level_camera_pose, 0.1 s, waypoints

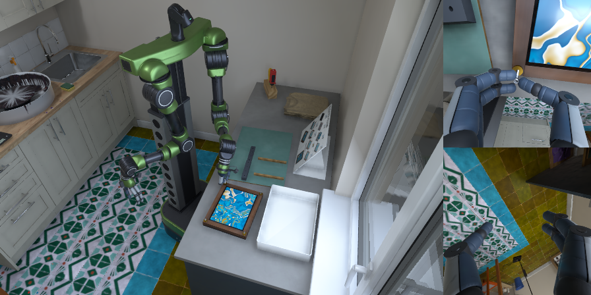R -526 1367 1106, 18 94 -29, 76 -32 -57, 84, tips 0 -51 146, 12 50 147, -12 50 147. L -32 1382 1237, 1 100 9, -39 9 -92, 2, tips 0 10 130, 12 -9 131, -12 -8 130. Base. Camera 1443, -2 67 74, 100 3 0
R369842527518594471576468443084t500500500i500500500m500500500 L492846559501600509461509408002t500500500i500500500m500500500 B500500500

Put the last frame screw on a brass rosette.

L492849559502600507462508408000t500499500i500501499
